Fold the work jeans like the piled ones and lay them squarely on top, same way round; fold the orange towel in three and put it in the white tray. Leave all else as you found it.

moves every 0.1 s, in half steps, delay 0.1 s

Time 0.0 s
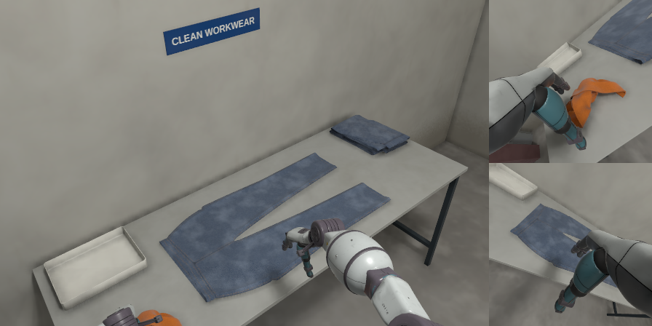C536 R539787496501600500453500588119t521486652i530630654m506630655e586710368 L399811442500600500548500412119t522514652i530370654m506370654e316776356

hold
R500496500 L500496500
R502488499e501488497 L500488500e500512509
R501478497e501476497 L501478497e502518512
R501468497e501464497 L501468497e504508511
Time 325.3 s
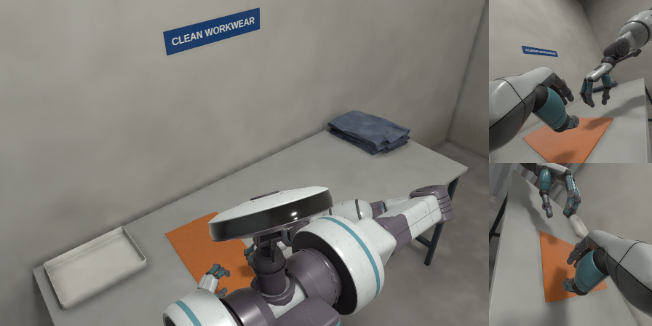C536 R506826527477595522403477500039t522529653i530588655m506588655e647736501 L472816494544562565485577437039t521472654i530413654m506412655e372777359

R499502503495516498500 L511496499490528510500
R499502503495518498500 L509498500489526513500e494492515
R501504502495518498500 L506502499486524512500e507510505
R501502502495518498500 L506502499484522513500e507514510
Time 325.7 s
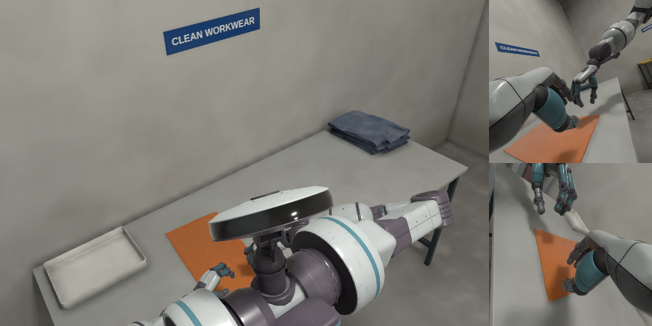C536 R506827528481596520403478513039t522529653i530588655m506588655e647740499 L474817493550570551467570437039t521472654i530413654m506412655e371775361

R501500502496518497500 L506502499483520514500
R501502502496516497500 L503510501479516516500
R500502504495516498500 L497508504477510517500
R499504503495518498500 L495512503476508518500
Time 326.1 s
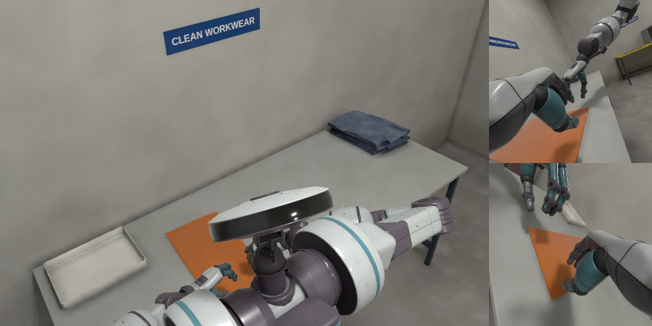C536 R506827528484597519405480524039t522529653i530588655m506588655e647743497 L475818492549579536453559434039t521472654i530413654m506412655e370775366

R501504502495518498500 L493512504477504520500
R503502501495518498500 L491512505477500520500
R501502502495518498500 L492512507477494517500
R501502502496516497500 L489510508477492517500
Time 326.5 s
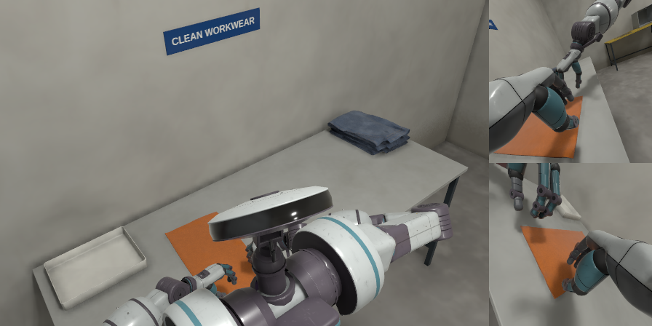C536 R507828529488598516409482538039t522529653i530588655m506588655e647750495 L473822492537591519444538426039t521472654i530413654m506412655e370775374

R501502502496516497500 L489512508478488519500
R499502503495518498500 L489510508480486518500
R501504502494518497500 L489512508482482517500
R502502504494516497500 L487508509484480516500
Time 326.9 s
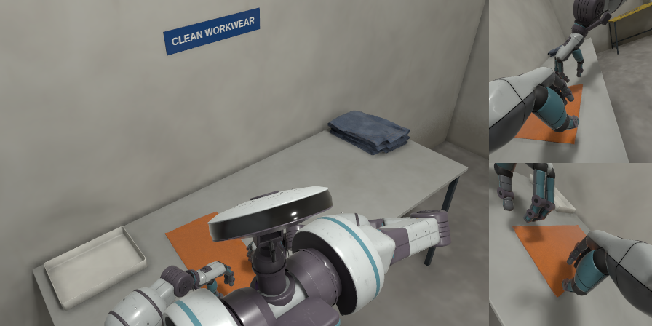C536 R507829529491599514415486550039t522529653i530588655m506588655e646755493 L470824493525597507448519417039t521472654i530413654m506412655e372777380

R499502503495516498500 L489508508485478515500
R499502503496518497500 L489508508487476514500
R501504502496518497500 L489508508488476511500
R501502502495516498500 L490506507488474511500
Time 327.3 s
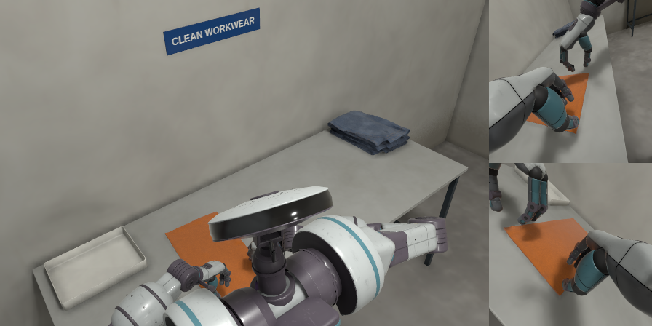C536 R507829529494599510422489561039t522529653i530588655m506588655e644761491 L467826495515599500461506408039t521472654i530413654m506412655e375780384

R501502502495516498500 L490506507491474512500
R499502503496516497500 L492506507492474511500
R501502502496514497500 L491506505494472510500
R501502502496512497500 L493506504496472509500
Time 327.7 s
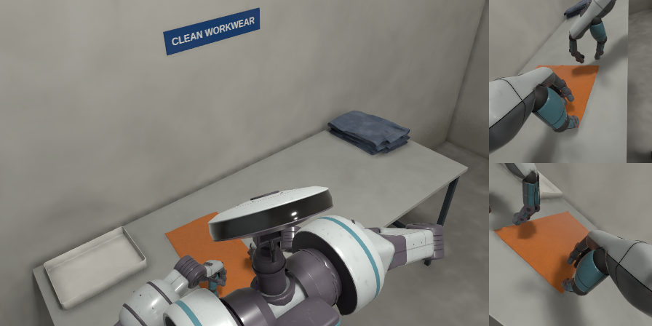C536 R508830530496600508428492569039t522529653i530588655m506588655e642764490 L465827496509599495477498403039t521472654i530413654m506412655e378783387

R501502502496512497500 L493506504496472509500
R501502502496512497500 L494506506497472506500
R501502502496512500500 L494504506497472506500
R501502502497512499500 L493506504499470507500
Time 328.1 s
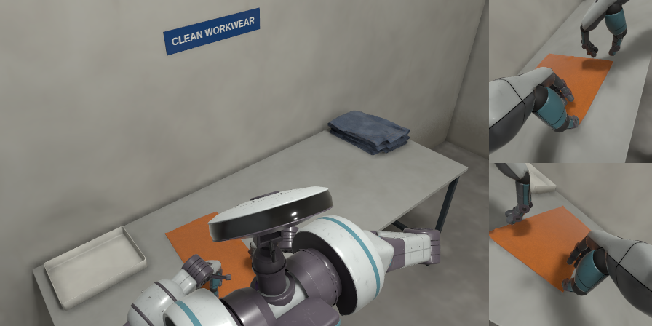C536 R508830530498600505435495576039t522529653i530588655m506588655e640769488 L462829497505600494501494400039t521472654i530413654m506412655e384789390

R501502502497510499500 L497504504501470506500
R500502500497508499500 L498506501501470506500
R501502502497508499500 L498504501501472506500
R500502500497508499500 L498506501502472504500
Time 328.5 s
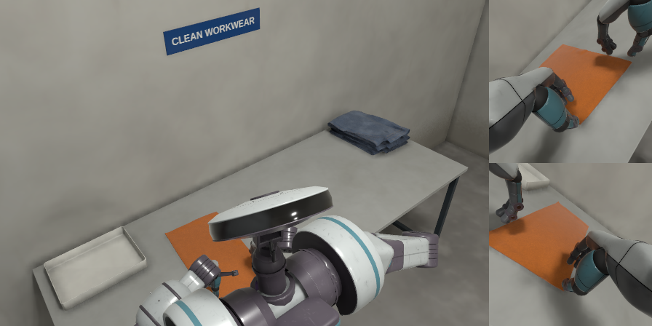C536 R508831530499600502441497581039t522529653i530588655m506588655e639772488 L461829498503600495523494403039t521472654i530413654m506412655e390794391

R501500502499506498500 L499506503502472504500
R500500500499506498500 L500506500503474505500e524518510
R498502501 L500504500505476504500
R498502501497504499500 L500504500504480503500
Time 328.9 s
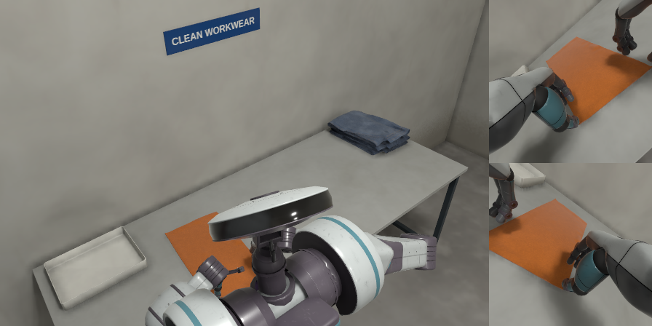C536 R508831530499600501445499584039t522529653i530588655m506588655e637774487 L461830498501600497542497409039t521472654i530413654m506412655e394798392

L500504500504484503500
R501500502500502500500 L500504500502486504500
R503500501500502500500 L500502500501490502500
hold
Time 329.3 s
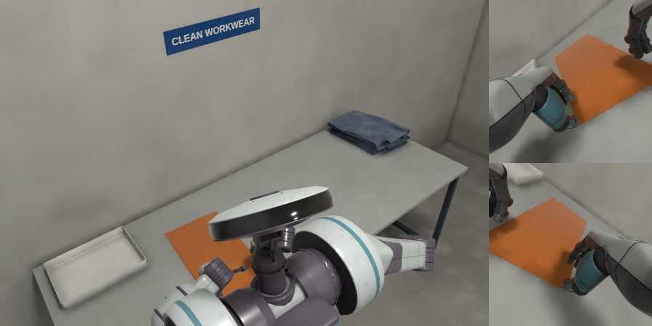C536 R508831530500600500446500584039t522529653i530588655m506588655e637775487 L461831498500600500552500415039t521472654i530413654m506412655e398801393

L500500500
hold
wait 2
R500512500e496502500 L501514502
R498528501e496508497 L499528503
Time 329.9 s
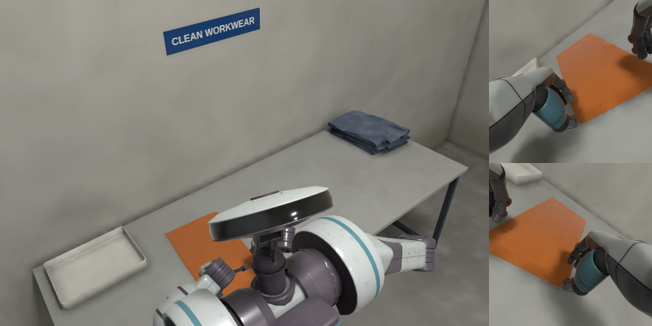C536 R508831530500600500447500585039t522529653i530588655m506588655e637775487 L461831499500600500553500415039t521472654i530413654m506412655e398801393

R498542501e494516489 L498542501
R498546501e494518485 L499546503
R500542500 L499542503
R500536500 L499534503
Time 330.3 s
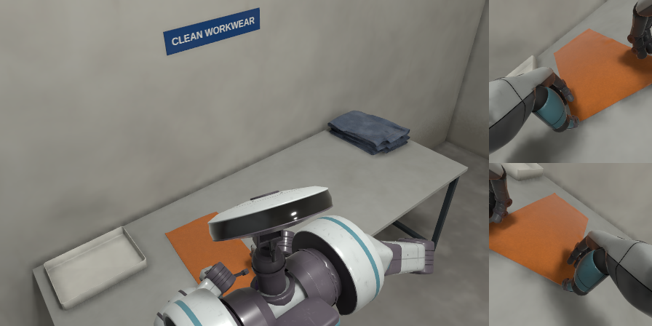C536 R508839530500600500447500585039t522529653i530588655m506588655e636777485 L460839499500600500553500415039t521472654i530413654m506412655e399802391

R500520500 L498520501
hold
hold
hold
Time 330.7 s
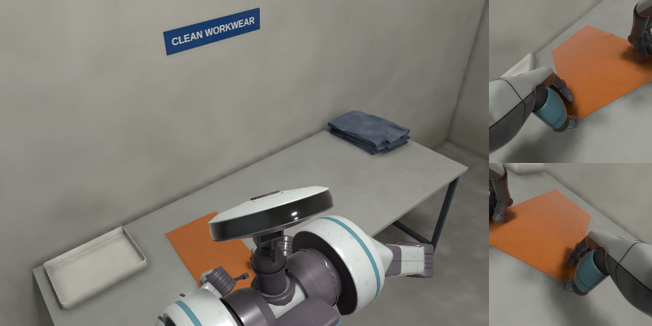C536 R508844530500600500447500585039t522529653i530588655m506588655e636779484 L460843499500600500553500415039t521472654i530413654m506412655e400803389

hold
R500502500 L500504500
R500506500 L500506500
R500508500 L500506500
R500506500 L500506500
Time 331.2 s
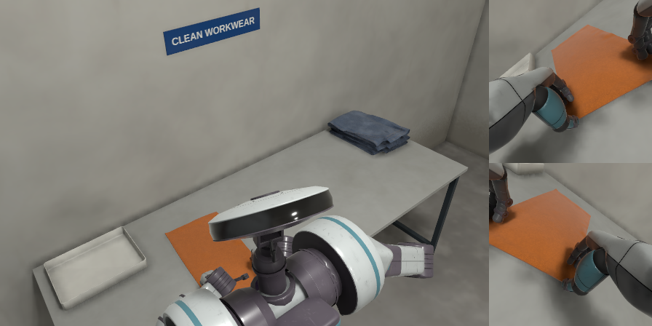C536 R508844530500600500447500585039t522529653i530588655m506588655e635779483 L460844499500600500553500415039t521472654i530413654m506412655e400803389

R500506500 L500508500
R500506500 L500508500
R500508500 L500506500
L500506500
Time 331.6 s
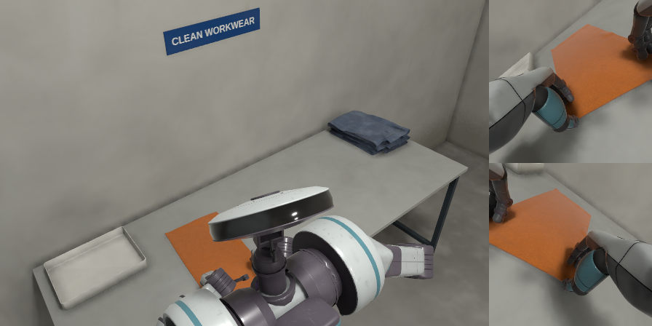C536 R508845530500600500447499585038t522529653i530587654m506588654e635780483 L460845499500600500553500415039t521472654i530413654m506412654e400803389

L500506500
R502508499
hold
Lm500499500
R500506500 L500506500
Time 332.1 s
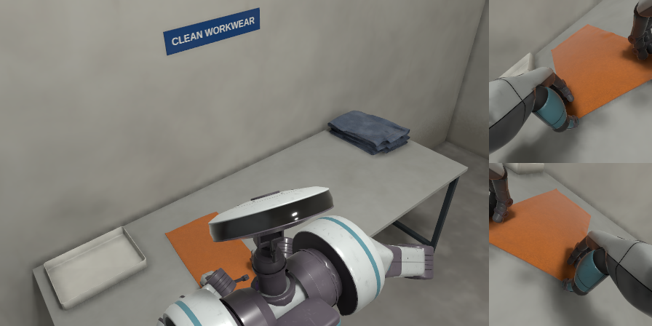C536 R508845530499600501447499585038t522529653i530587654m506588654e635780483 L460845499500600500553501415039t521472654i530413654m506412654e400803388

Rt499499500 Li500499501
Rt500501500i500499500m500499500 Lt500497500i500500501m500501501
Rt500505500i500496500m500496500 Lt500494500i500504501m500504501
Li500506500
Rt500504500i500495500m500496501 Lt500495500i500507500m500505500
Rt500504500i500495500m500496501 Lt500495500i500508499m500505500
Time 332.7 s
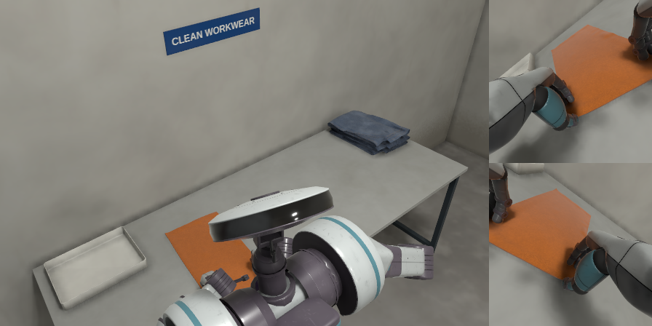C536 R508845530499600501447499585032t522532653i530585655m506585654e635780483 L460845499500600501553501415031t521467654i530415655m506415655e400803388

Ri500495500m500496501 Lt500495500i500507499m500505500
Rt500503500i500495500m500496500 Lt500495499i500507499m500505500
Rt500503500i500495500m500496500 Lt500495500i500505500m500505500
Rt500504500i500495500m500496500 Lt500496500i500505500m500504500
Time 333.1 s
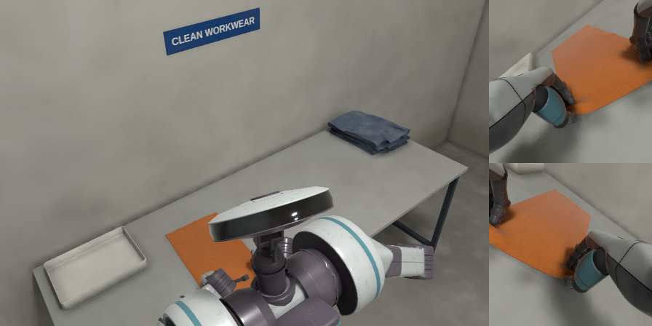C536 R508845530499600501447499585022t522536653i530579655m506579654e635780483 L460845499500600501553501415017t522461653i530424654m506423654e400804388

Rt499504500i500494500m500496501 Lt500496500i500505500m500504500
Rt499504500i500494500m500496501 Lt500495500i500506500m500504501
Rt500504500i500494500m500496501 Lt500495500i500506500m500504501
Rt500504500i500494500m500495500 Lt500495500i500507500m500504501
